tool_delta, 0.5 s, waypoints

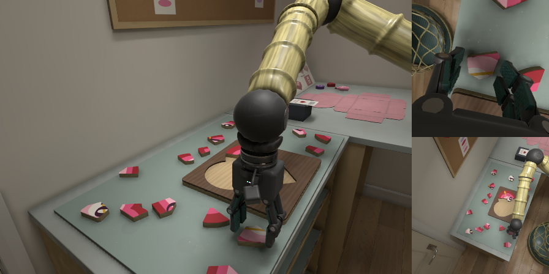R 84 368 392, 0 100 0, -82 0 57, 61. Camera 417, -2 40 92, 100 4 0

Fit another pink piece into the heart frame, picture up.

R500501512500500500482
